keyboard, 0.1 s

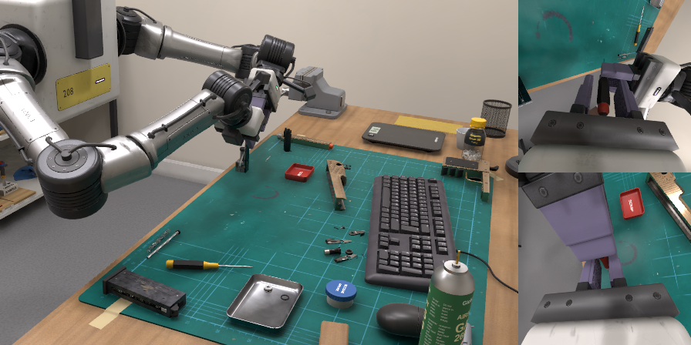R -5 421 1203, 24 71 67, 92 6 -39, 16. L 9 392 1236, -24 70 -67, -24 -71 -66, 36. Base. Camera 554, 2 38 92, 100 -5 0

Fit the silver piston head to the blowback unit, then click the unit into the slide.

R> x9 L> x36
